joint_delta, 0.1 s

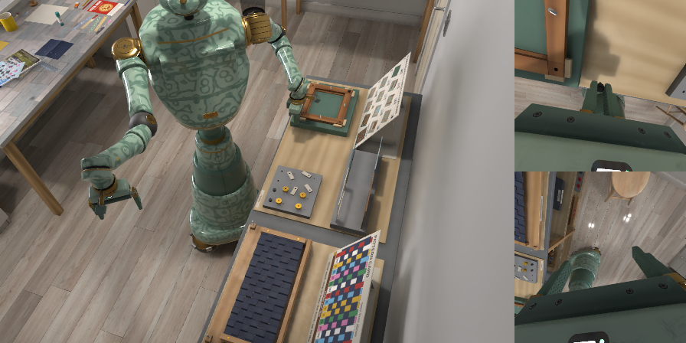R joints 75 -4 39 55 68 158 80, 576 -360 403, -1 1 -100, 0 -100 -1, 110. L joints -52 22 21 132 61 -98 86, 103 381 108, 1 -1 -100, 83 -56 1, 12. Torso joints 490. Base. Camera 1413 -76 1510, -61 12 -79, 26 96 -6

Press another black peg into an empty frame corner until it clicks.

R502500501500497501498500 L424436606487528559351495 T499 B500500500
